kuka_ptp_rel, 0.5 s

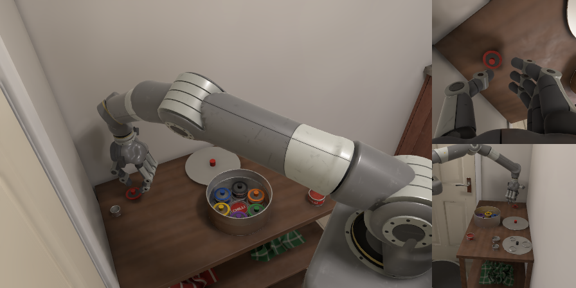R joints -10 71 -30 57 13 71 117, 771 -49 84, -2 0 -100, -91 -42 2, 33, tips 0 -34 176, 30 23 178, 0 23 178, -30 23 178. Torso joints 919. Base. Camera 125 445 870, 42 -64 -64, -85 -52 -4

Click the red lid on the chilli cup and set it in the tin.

PTP_REL {A1 1.96, A2 6.30, A3 -0.25, A4 -11.13, A5 -0.93, A6 3.72, A7 1.86}
GRIP(17.7)
SET_thumb({thumb_x 0.0, thumb_y 7.2, thumb_z -2.7})
SET_index({index_x 0.0, index_y -3.9, index_z -1.7})
SET_middle({middle_x 0.0, middle_y -3.5, middle_z -1.7})
SET_ring({ring_x 0.0, ring_y -3.9, ring_z -1.7})
